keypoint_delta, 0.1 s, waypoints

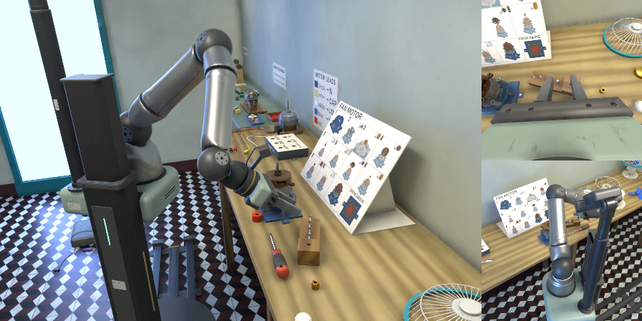R 95 469 838, 79 60 12, 15 0 -99, 33. Base. Camera 610, -2 38 93, 100 7 0

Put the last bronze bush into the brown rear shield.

R510571398511493485502493484 B500500500
